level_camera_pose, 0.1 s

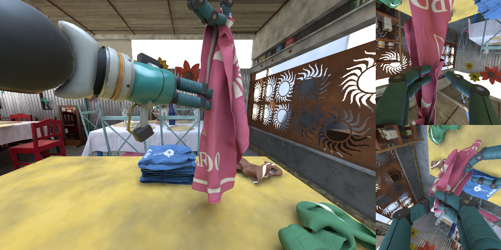R 57 -157 266, 42 74 52, -83 54 -10, 0, tips 0 -12 144, 12 0 144, -12 0 146. L 17 -4 279, 68 18 71, -72 0 69, 27, tips 0 23 146, 12 -22 147, -12 -22 147. Base. Head 0 10. Camera 1099, 0 17 98, 100 0 0
R514461316542574552417554490000t500500500i500500500m500500500 L504499320568518571428500569027t500500500i500500500m500500500 B500500500 E500500

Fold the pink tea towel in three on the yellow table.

Rt500521489i500485491m500482490 L505499321568518571428500569028
